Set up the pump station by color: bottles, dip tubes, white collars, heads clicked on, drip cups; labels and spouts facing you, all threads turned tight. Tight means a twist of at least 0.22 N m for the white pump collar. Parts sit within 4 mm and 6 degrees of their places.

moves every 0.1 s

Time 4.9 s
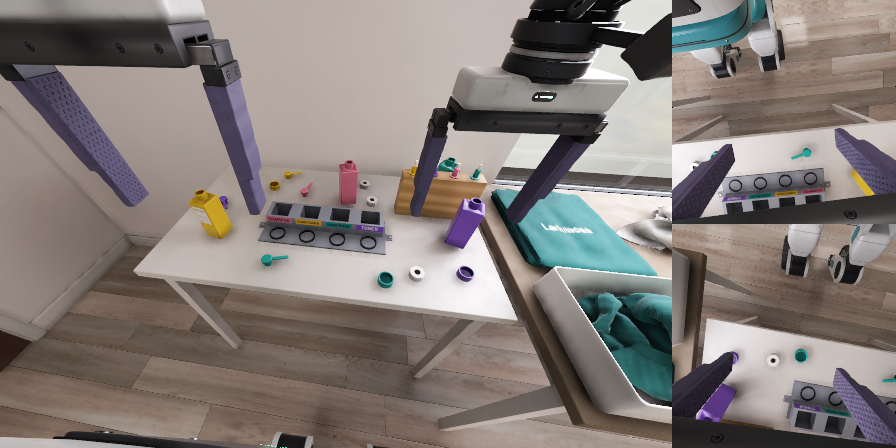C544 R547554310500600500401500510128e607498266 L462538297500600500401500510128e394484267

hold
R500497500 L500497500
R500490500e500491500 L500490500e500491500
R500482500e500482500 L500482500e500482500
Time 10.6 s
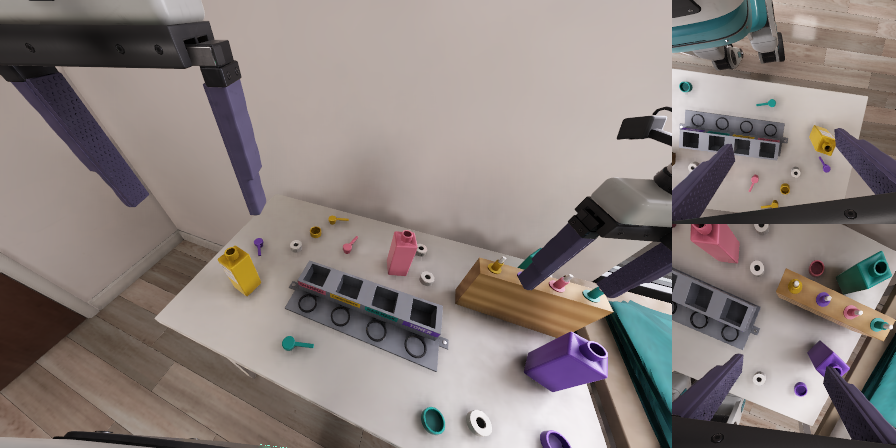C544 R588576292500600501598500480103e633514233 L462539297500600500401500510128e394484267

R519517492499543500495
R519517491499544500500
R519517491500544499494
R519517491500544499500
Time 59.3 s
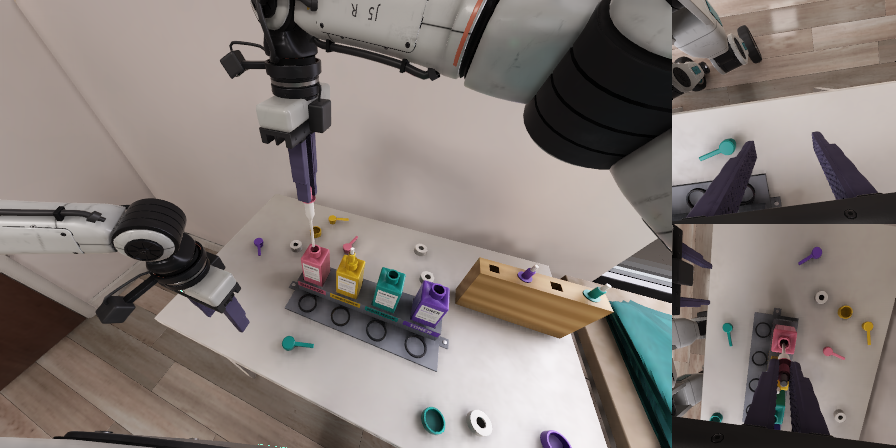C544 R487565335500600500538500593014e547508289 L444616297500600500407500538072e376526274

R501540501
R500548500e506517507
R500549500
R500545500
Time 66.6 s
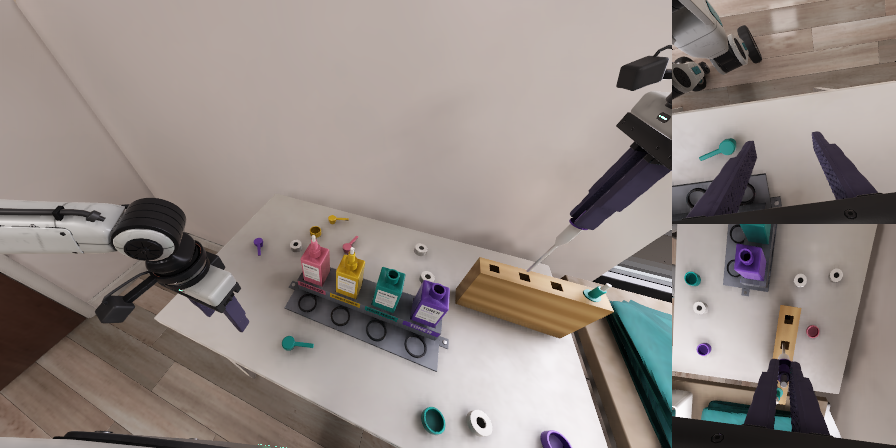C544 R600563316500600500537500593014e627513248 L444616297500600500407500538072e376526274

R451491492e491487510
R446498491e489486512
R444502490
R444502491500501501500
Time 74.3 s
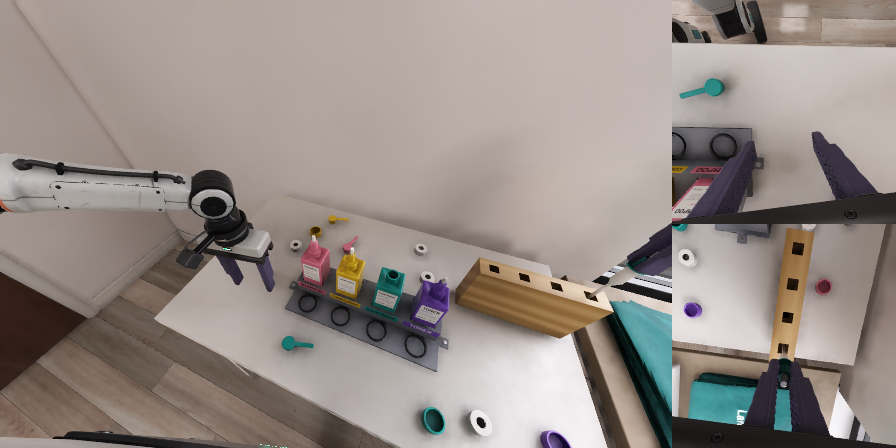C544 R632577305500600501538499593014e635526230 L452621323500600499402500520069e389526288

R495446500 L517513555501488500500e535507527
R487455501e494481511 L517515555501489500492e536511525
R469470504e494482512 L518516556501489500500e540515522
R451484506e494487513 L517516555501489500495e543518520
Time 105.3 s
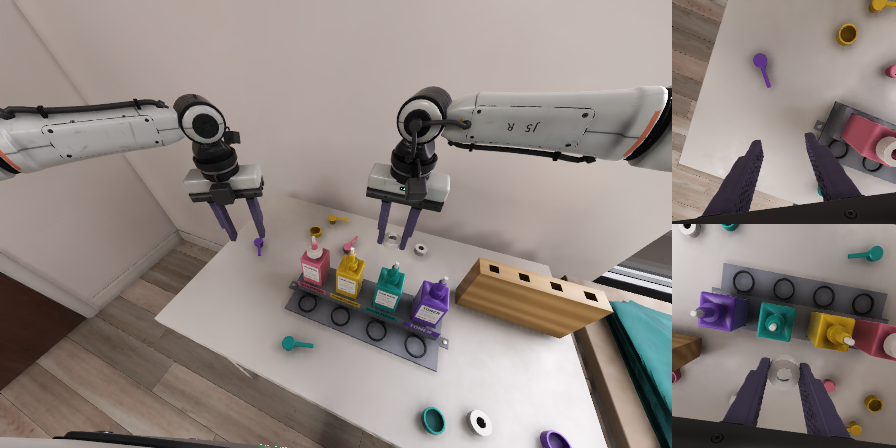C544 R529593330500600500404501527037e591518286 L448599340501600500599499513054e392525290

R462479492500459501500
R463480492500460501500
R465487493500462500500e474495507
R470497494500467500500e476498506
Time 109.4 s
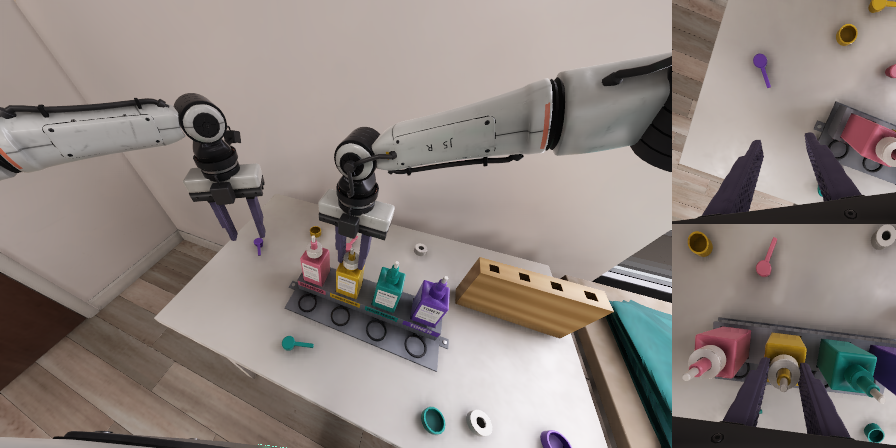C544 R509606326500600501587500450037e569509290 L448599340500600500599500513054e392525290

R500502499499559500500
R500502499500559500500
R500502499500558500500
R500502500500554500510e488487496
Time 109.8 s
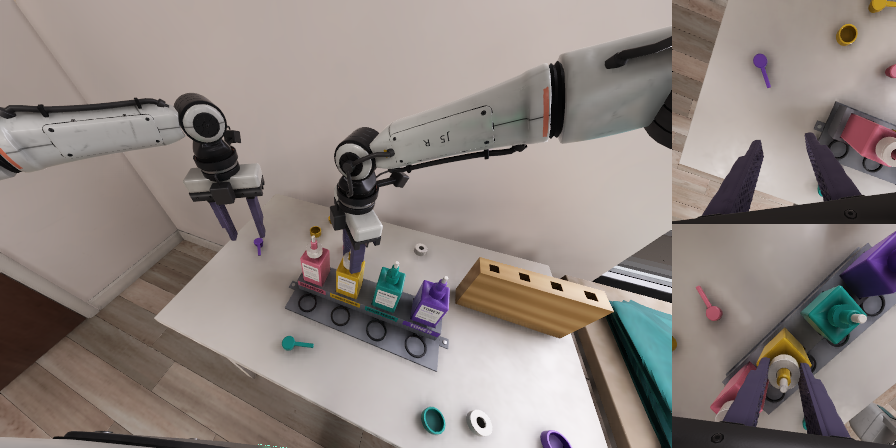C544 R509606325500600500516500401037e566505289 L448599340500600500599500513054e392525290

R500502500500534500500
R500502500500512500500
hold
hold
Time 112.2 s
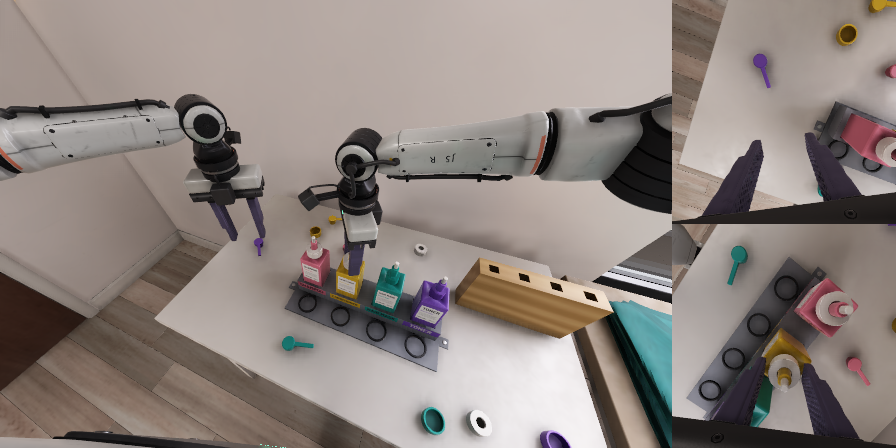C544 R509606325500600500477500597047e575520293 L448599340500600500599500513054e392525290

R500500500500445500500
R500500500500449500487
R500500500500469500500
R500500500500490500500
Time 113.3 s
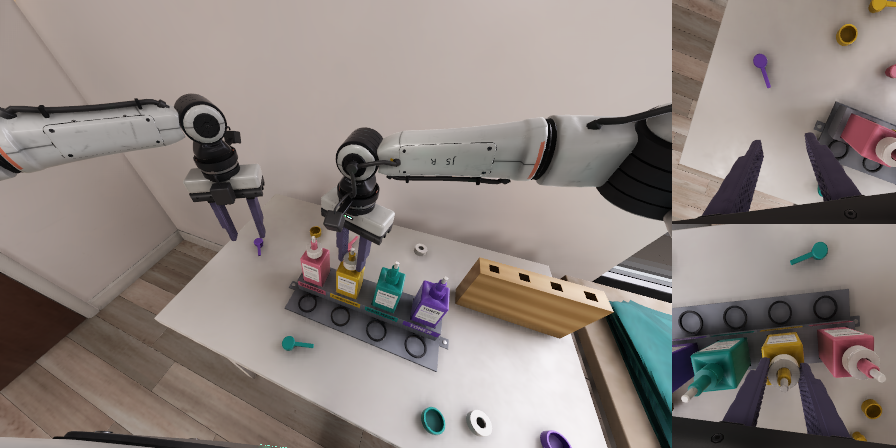C544 R509606325500600500420500560037e576523293 L448599340500600500599500513054e392525290

R500500500500523500500
R500500500500547500500
R500500500500554500500e497492499
R500500500500554500500
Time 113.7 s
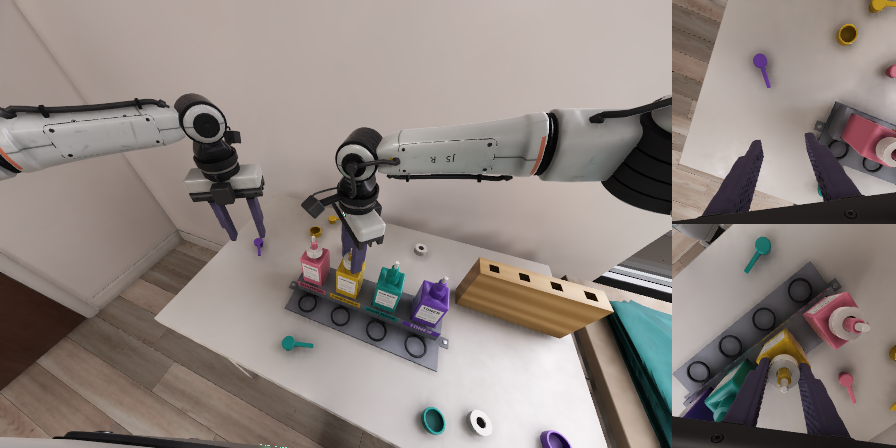C544 R509606325500600500474500596037e575521293 L448599340500600500599500513054e392525290

R500500500500555500500
R500500500500555500500
R500500500500555500500e496491499
R500500500500555500500
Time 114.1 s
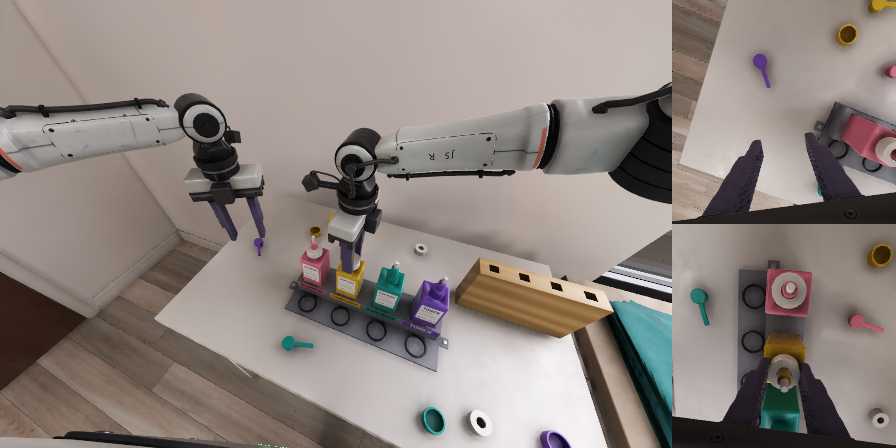C544 R509606325500600500555500584037e574518292 L448599340500600500599500513054e392525290

R500500500500555500500
R500500500500555500500
R500500500500555500500e495490498
R500500500500555500500
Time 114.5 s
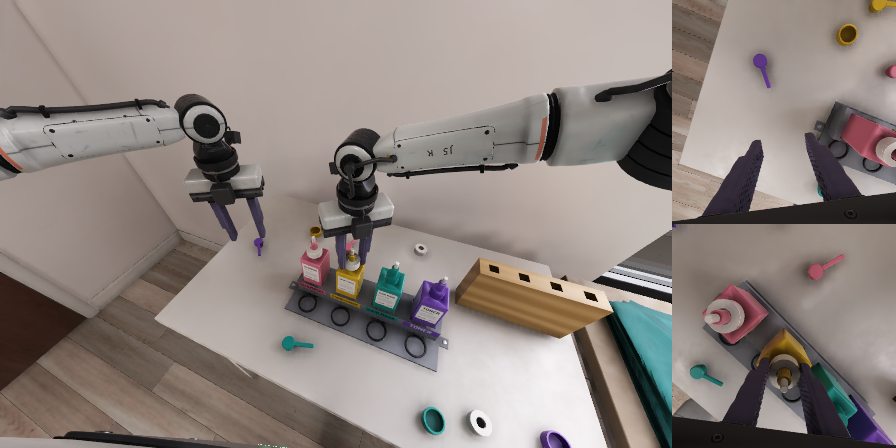C544 R509606325500600500599500515037e572514292 L448599340500600500599500513054e392525290

R500500500500555500500
R500500500500555501500
R500500500500555500500
R499500500500555500500e492487496
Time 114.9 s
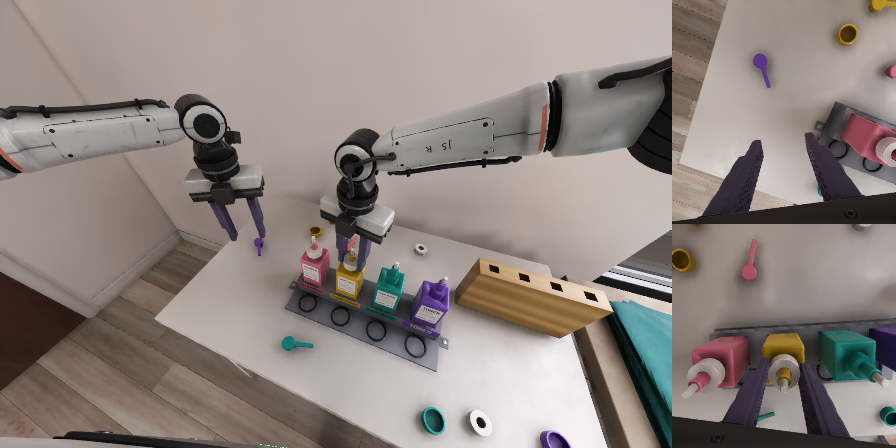C544 R509606325500600500583500444037e570510291 L448599340500600500599500513054e392525290

R499500500500555500500
R500500500500555500500
R500500500501554500500
R500500500501551500510
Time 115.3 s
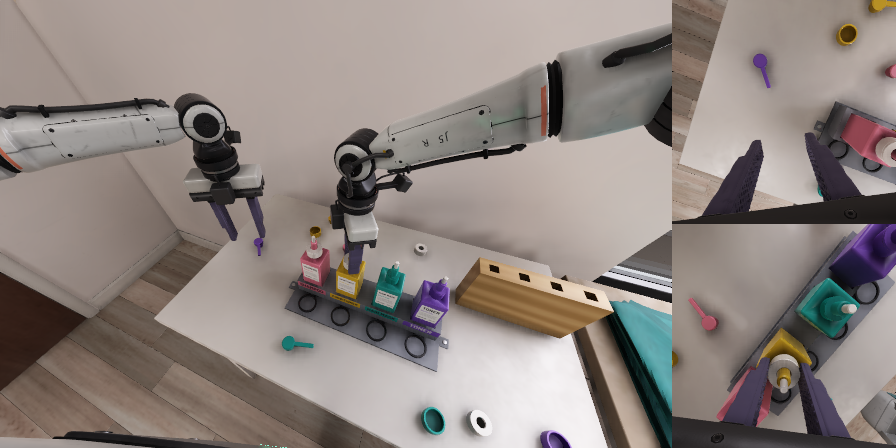C544 R509606325500600500504500400037e566505289 L448599340500600500599500513054e392525290

R500500501500532500500
hold
R500500500
R500500500501496500500
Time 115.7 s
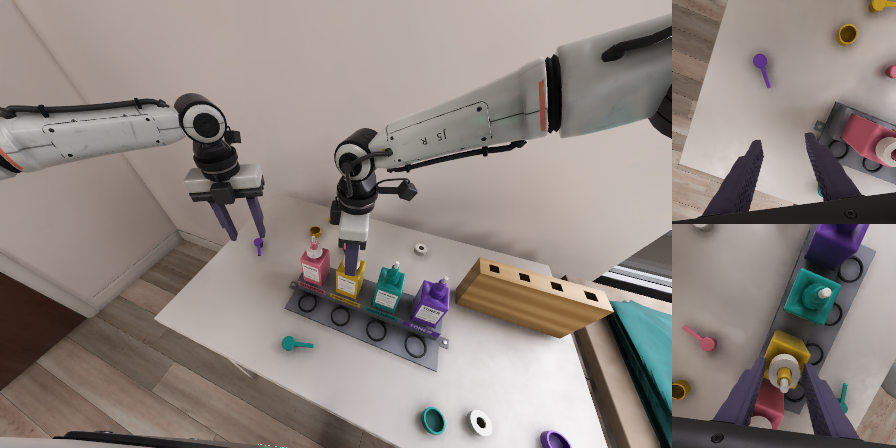C544 R509606325500600500485500401047e564503288 L448599340500600500599500513054e392525290

R500500500501477500500
R500500500500457500500
R500500500500448500500
R500500500500446500500
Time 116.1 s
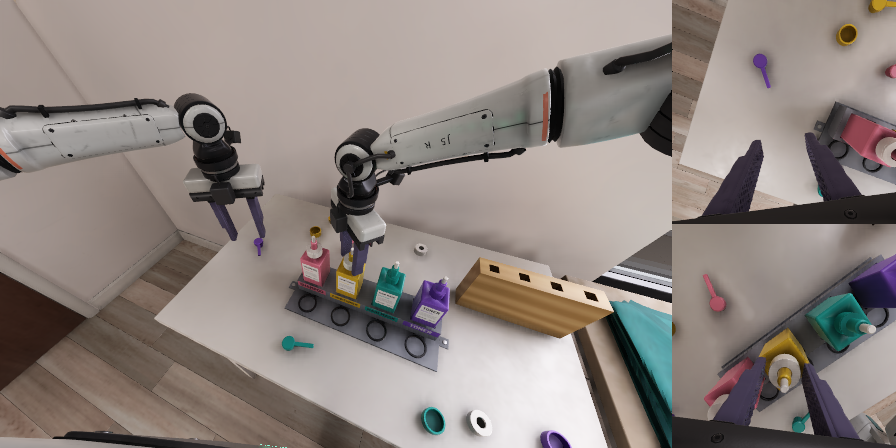C544 R509606325500600500549500413047e567507290 L448599340500600500599500513054e392525290

R500500500500446500500
R500500500500447500500
R501500500500447500500
R500500500500446500500e504507502
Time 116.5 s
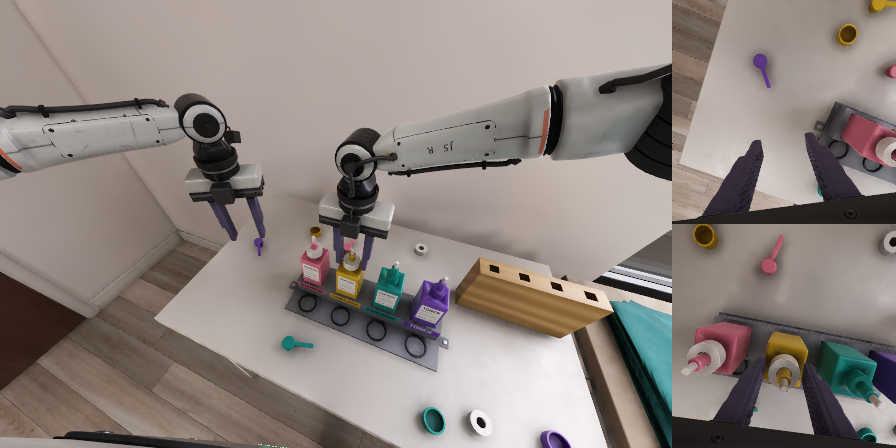C544 R509606325500600500597500476047e571512291 L448599340500600500599500513054e392525290

R500500500500446500500
R500500500501447500500
R500501500500447500500
R500500500500446500500
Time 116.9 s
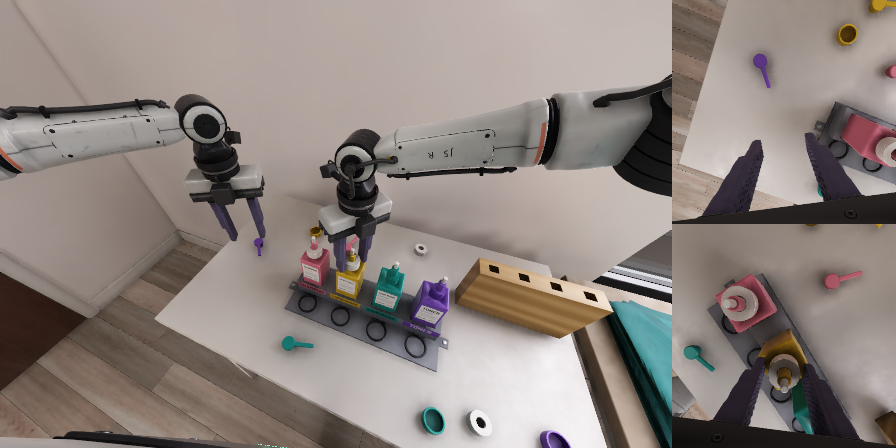C544 R509606325500600500589500546047e572516292 L448599340500600500599500513054e392525290

R500500500500446500500
R500500500500447500500
R500500500500447500500e501505501
R500500500500446500500
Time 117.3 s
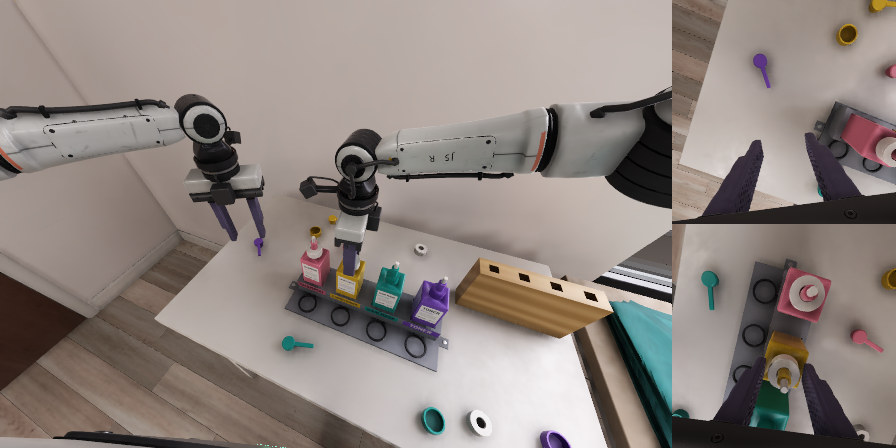C544 R509606325500600500526500597047e574519292 L448599340500600500599500513054e392525290

R500500500500446500500
R500500500500447500500
R500500500500447500500
R500500500500446500500
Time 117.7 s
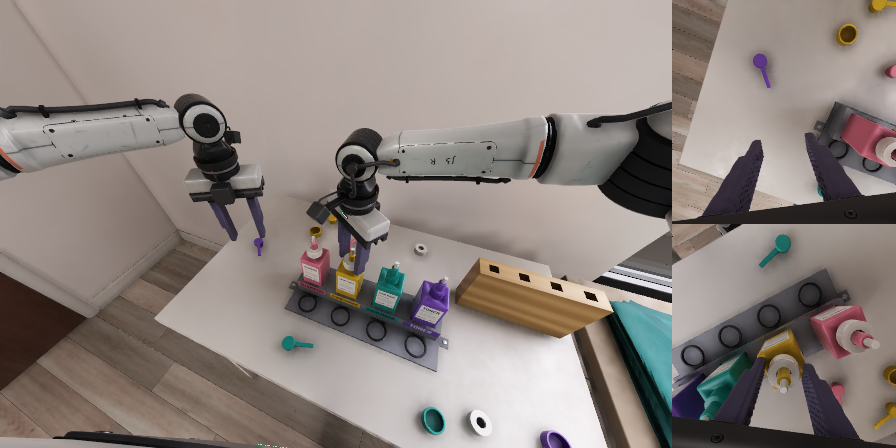C544 R509606325500600500438500579047e575522293 L448599340500600500599500513054e392525290

R500500500500446500500
R500499500500450500487e499503501
R500500500500470499500
R500500500500490500500
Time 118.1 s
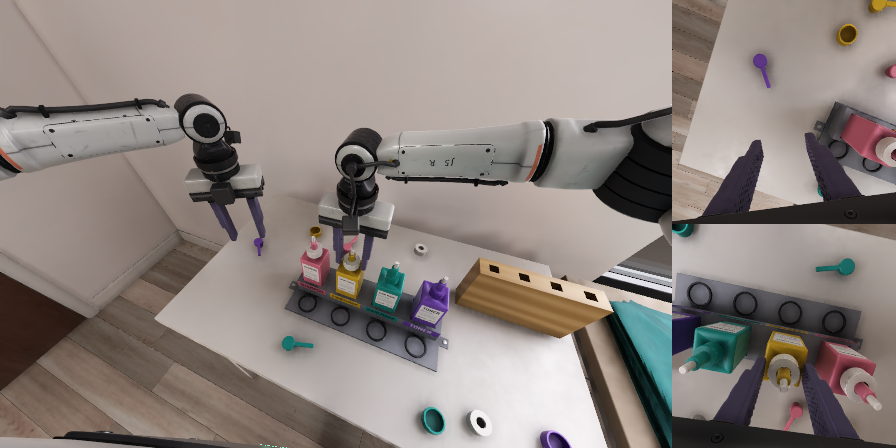C544 R509606325500600500406500533047e576524293 L448599340500600500599500513054e392525290

hold
R500500500500500500500
hold
hold
R500501500500500500495
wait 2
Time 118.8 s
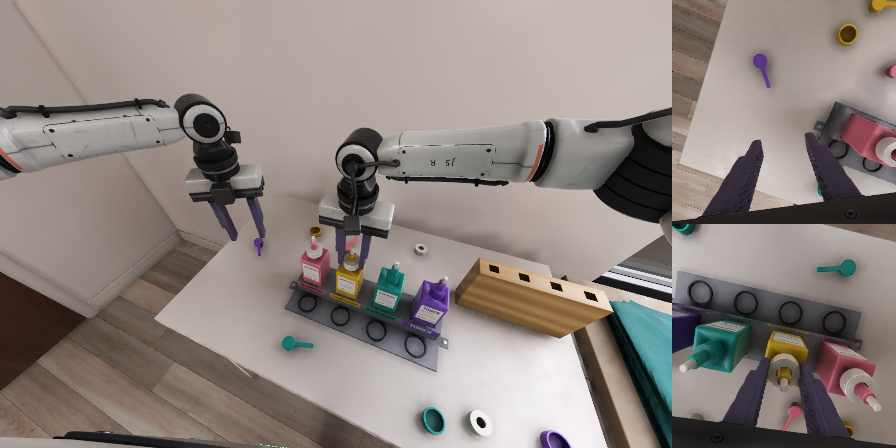C544 R509606325500600500405500531037e576524293 L448599340500600500599500513054e392525290

R500501500500524500500
R500501500500547500500
R500501500500554500500e498492499
R499500500500554500500
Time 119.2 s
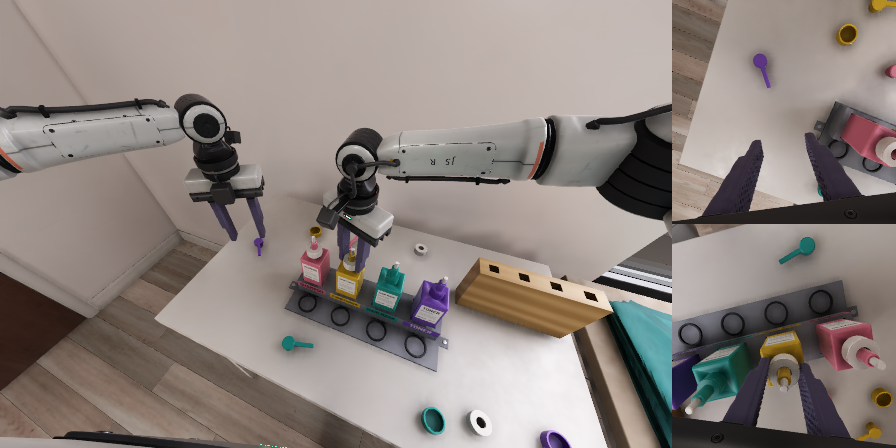C544 R509606325500600500436500577037e575522293 L448599340500600500599500513054e392525290

R499500500500555500500
R499500500500555500500
R500500500500555500500
R500500500500555500500
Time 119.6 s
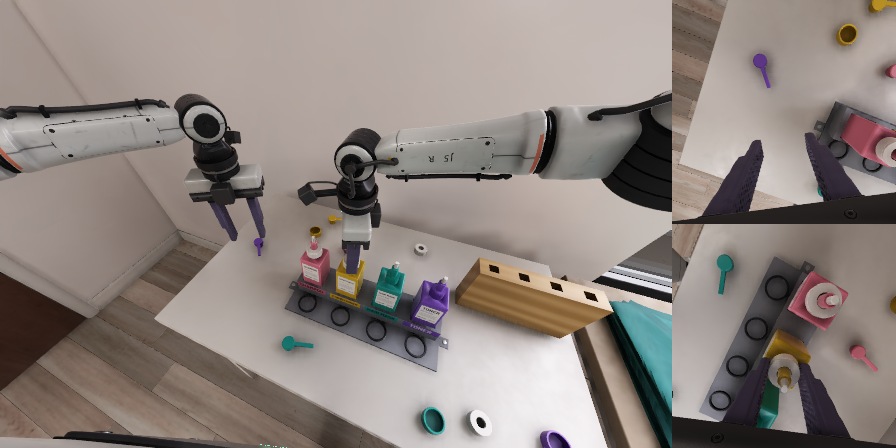C544 R509606325500600500505500600037e574520292 L448599340500600500599500513054e392525290

R500500500500555501500e497492499
R499500500500554500500
R499500500500554500500
R500500500500555500500
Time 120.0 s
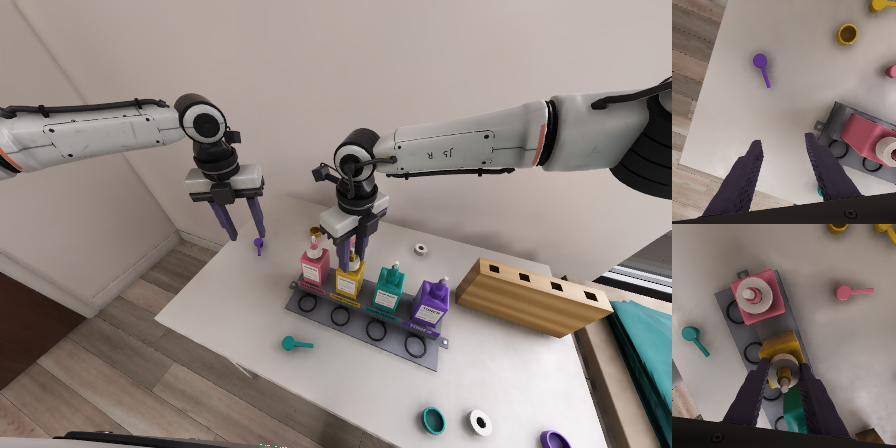C544 R509606325501600500584500555037e573516292 L448599340500600500599500513054e392525290

R500500500500555501500e496489498
R500500500500555500500
R499500500500555500500
R500500501500555500500
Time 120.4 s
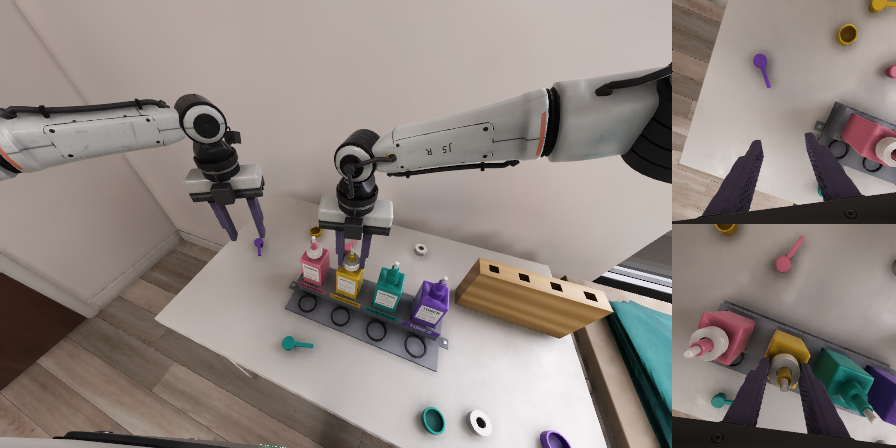C544 R509607325500600500597500474037e570512291 L448599340500600500599500513054e392525290

R500500501500555500500
R499500500500554500500
R499500499500543500500
R500500500500532500500
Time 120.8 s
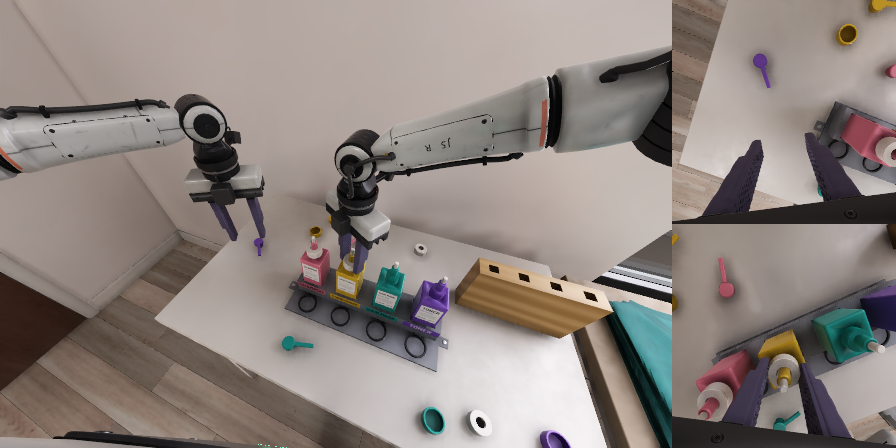C544 R509607325500600500558500419038e568508290 L448599340500600500599500513054e392525290

R500500501500522500500
R500500501500514500500
R500500500500508500500
R500500500500505500500
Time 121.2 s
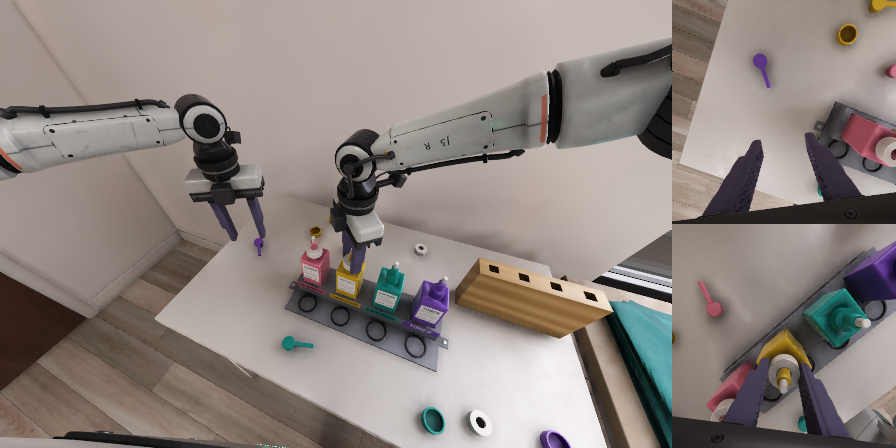C544 R509607325500600500531500405037e567507290 L448599340500600500599500513054e392525290

R500500500500503500500
hold
hold
R500500500500509500500
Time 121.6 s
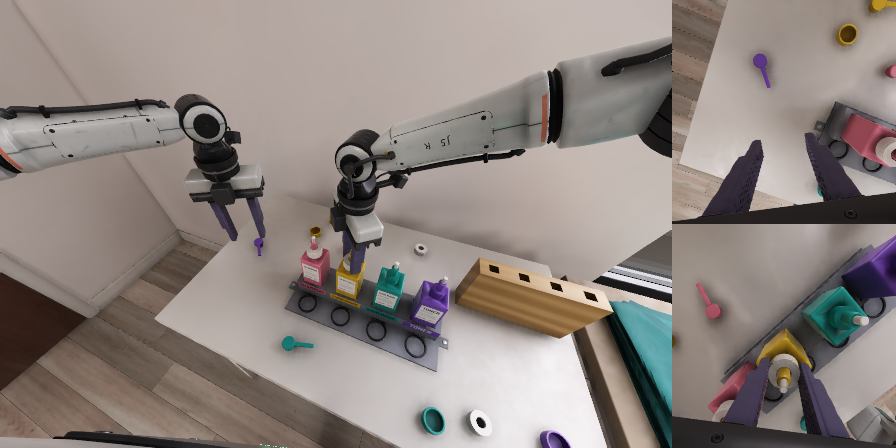C544 R509607325500600500528500404037e567507290 L448599340500600500599500513054e392525290

R500500500500517500500
R500500500500517500500
R500500500500513500500
R500500500500509500500
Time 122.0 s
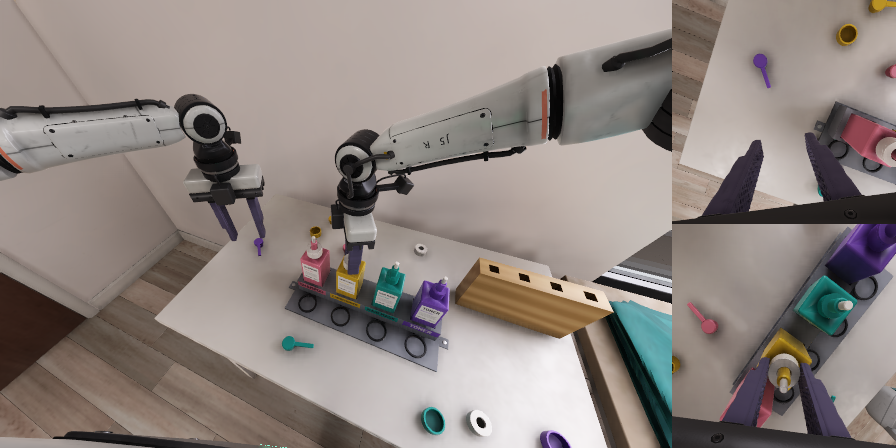C544 R509607325500600500509500400037e567506289 L448599340500600500599500513054e392525290

R500500500500506500500
R500500500500504500500
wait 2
R500500500500501500517
hold
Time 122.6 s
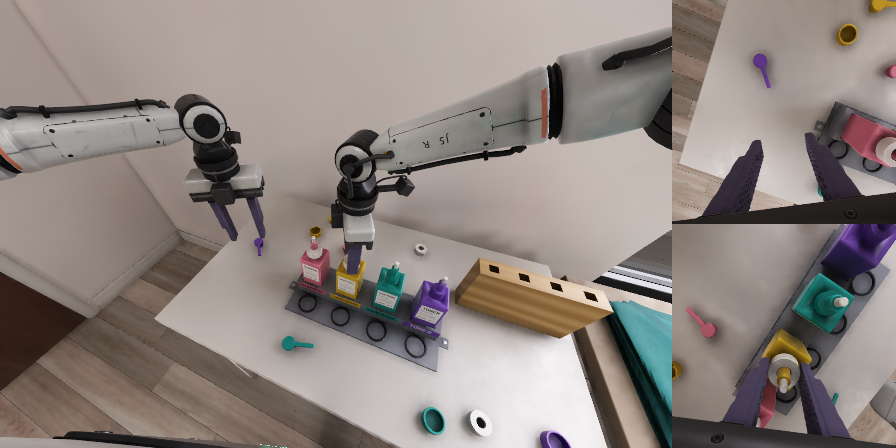C544 R509607325500600500504500400037e566505289 L448599340500600500599500513054e392525290

hold
hold
hold
hold
hold
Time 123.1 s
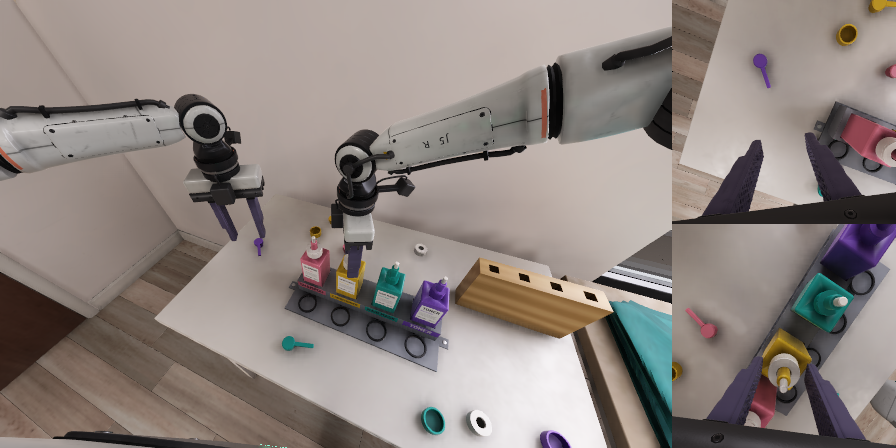C544 R509607325500600500503500400054e566505289 L448599340500600500599500513054e392525290

hold
R500488500
R500475500
R502465500
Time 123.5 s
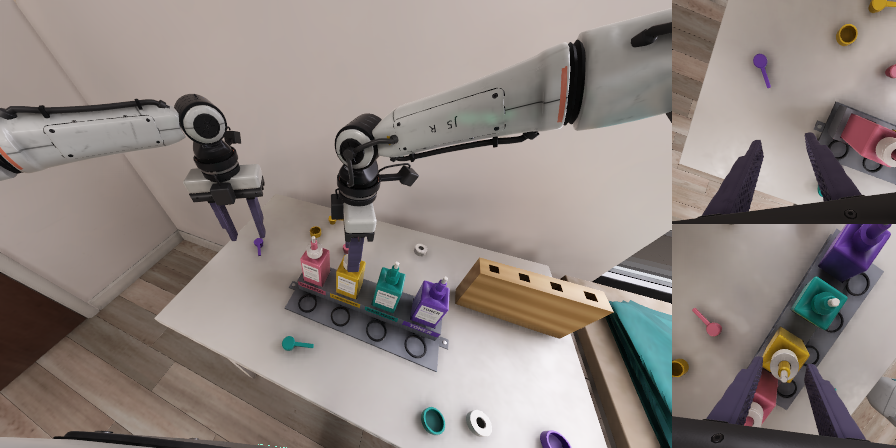C544 R509599325500600500503500400054e567503288 L448599340500600500599500513054e392525290

R506461500
R522468502500498500500e517483488
R540480503500497500500
R551490503499496500500
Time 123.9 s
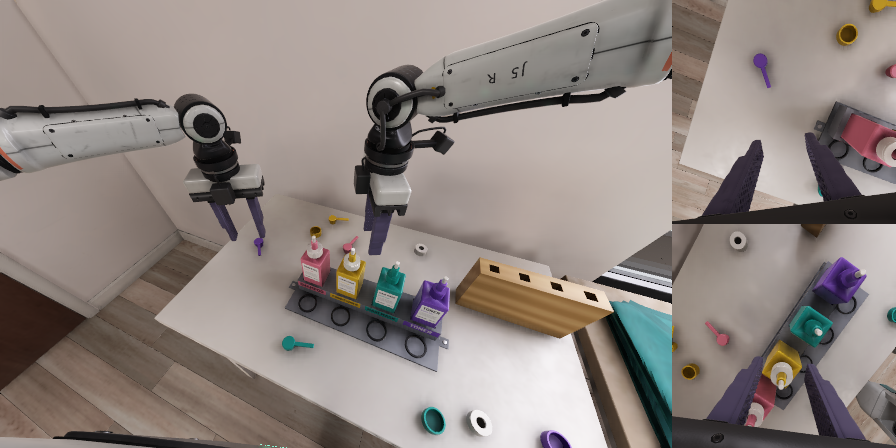C544 R519587326500600501505501400054e576495282 L448599340501600500599499513054e392525290

R556497504499496499500
R556501505500496499500
R555505504500496500500
R552514503500496500500e539519489
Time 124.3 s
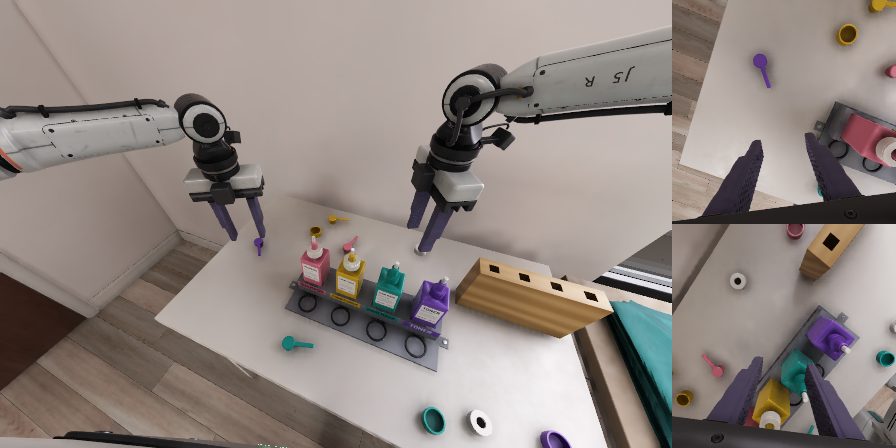C544 R547588328499600500512500401054e594497276 L448599340501600500599499513054e392525290

R546523503500497499500e532523493
R529525503500498499500e518518498
R512522501e508515502
R503513500
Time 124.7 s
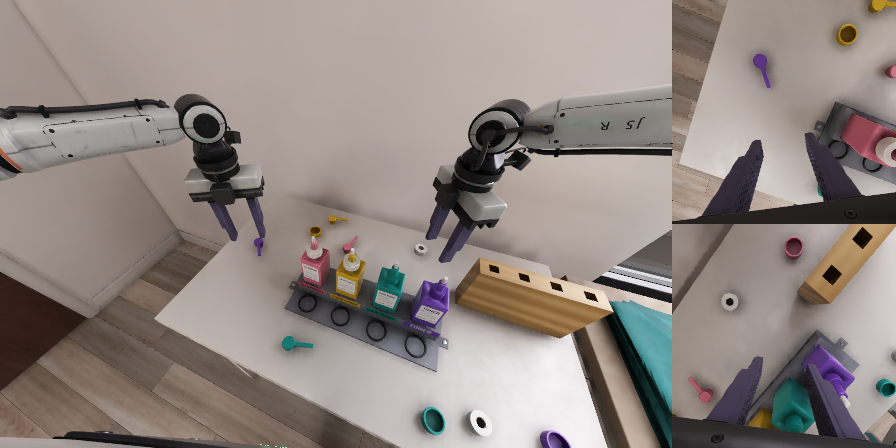C544 R557598328500600500515500401054e604506274 L448599340500600500599500513054e392525290

hold
hold
hold
B500500501
B500500511
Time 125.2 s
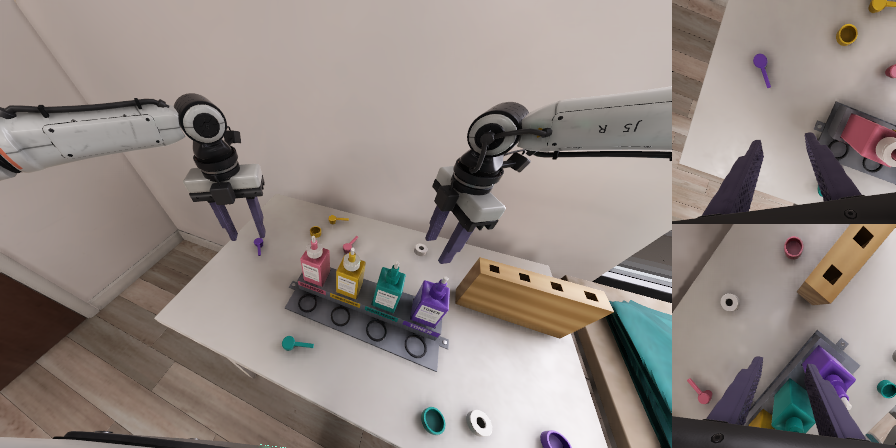C544 R557598329500600500515500401054e604507275 L448599340500600500599500513054e392525290

B500500528
R499500501 L498500500 B500500542
R498500501 L498500500500500500500 B500500545
L499500500 B500500535
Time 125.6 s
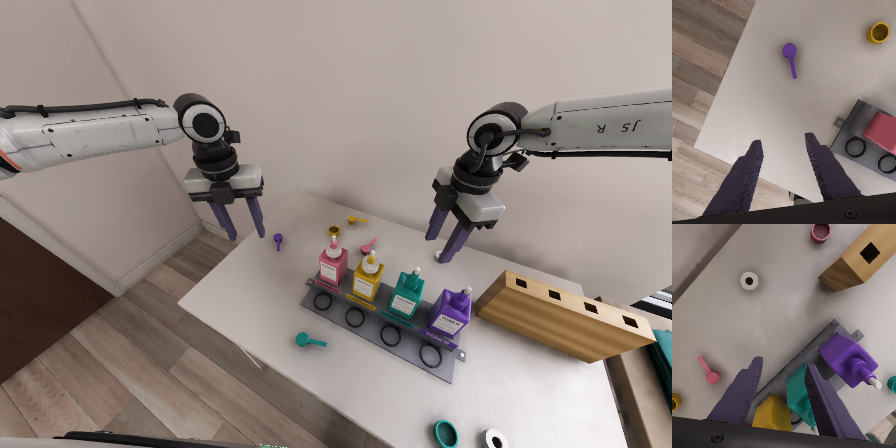C544 R557598329500600500515500401054e604507275 L448599340500600500599500513054e392525290

B500500516
R502500499 L502500500
hold
hold
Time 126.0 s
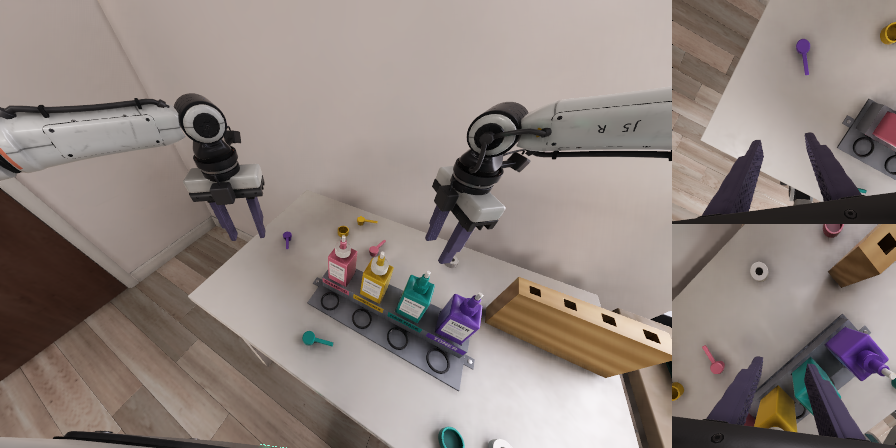C544 R557598329500600500515500401054e604507275 L448599340500600500599500513054e392525290

hold
R505503504500492500500
R511506508500483500500
R518511513500472500500
